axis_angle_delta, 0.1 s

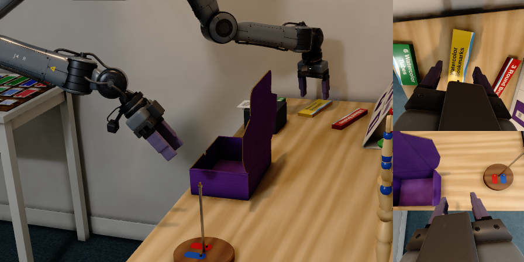R 245 -262 175, 63 9 -77, 15 -99 0, 56. L 423 591 59, 4 16 -99, 96 -27 0, 75. Base. Camera 809 -1534 730, -34 87 -35, 94 35 -5

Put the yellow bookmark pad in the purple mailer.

right position: 0.0 0.0 0.0
left position: 0.3 -0.1 -1.0; rotation: 0.76 -0.45 -0.47 0.7
base: 0.0 0.0 0.0
